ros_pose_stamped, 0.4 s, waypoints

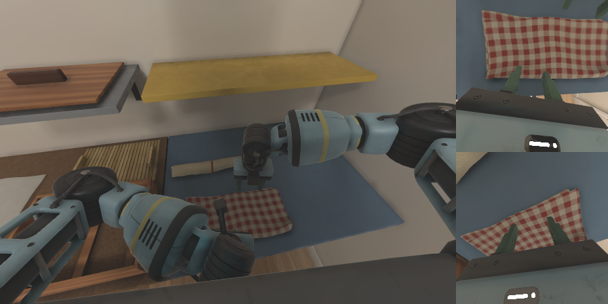R 455 -111 68, -2 -1 -100, -15 -99 1, 60. L 313 -16 70, 48 -2 -88, -14 -99 -5, 42. Base. Head -6 47. Camera 175 -8 550, 68 -7 -73, -10 -100 0
right_pose: {position: {x: 0.4546, y: -0.1107, z: 0.0678}, orientation: {x: 0.997, y: -0.076, z: -0.008, w: 0.005}}
right_gripper: {position: 0.0599}
left_pose: {position: {x: 0.3130, y: -0.0157, z: 0.0697}, orientation: {x: -0.965, y: 0.076, z: -0.249, w: 0.008}}
left_gripper: {position: 0.0422}
base: {forward: 0.0000, left: 0.0000, turn_left: 0.000}
head: {pan: -0.099, tilt: 0.819}

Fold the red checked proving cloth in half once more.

right_pose: {position: {x: 0.4538, y: -0.0563, z: 0.0568}, orientation: {x: 0.997, y: 0.050, z: -0.058, w: 0.005}}
left_pose: {position: {x: 0.3174, y: -0.0707, z: 0.0585}, orientation: {x: -0.969, y: -0.045, z: -0.242, w: 0.012}}
base: {forward: 0.0001, left: 0.0000, turn_left: 0.000}
